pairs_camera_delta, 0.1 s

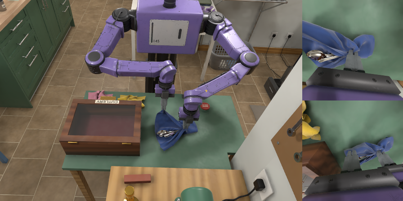R 65 33 1103, -4 84 54, 100 2 3, 2. L 179 131 1099, -4 68 73, 100 3 3, 3. Base. Camera 931, 4 -68 -73

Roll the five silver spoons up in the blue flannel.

R: position x=+0 y=+0 z=+0 rotation rx=+0.0 ry=+0.0 rz=+0.0 grip=-2 | L: position x=+0 y=+0 z=+0 rotation rx=+0.0 ry=+0.1 rz=-0.1 grip=-1 | base forward=+0 left=+0 turn_left=+0.0
